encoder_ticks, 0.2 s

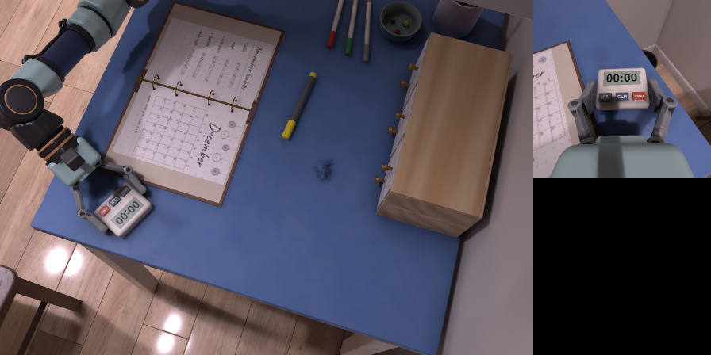R joints 100 -14 114 56 -84 106, 136 -329 14, 77 -34 -53, -40 -91 0, 77. Torso joints 254. Base. Camera 454 -524 922, -10 33 -94, 95 30 0
3186,1885,3346,2682,1095,3251,77,254,0,0,2048

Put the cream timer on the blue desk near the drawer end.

3186,1884,3346,2682,1095,3251,90,254,0,0,2048
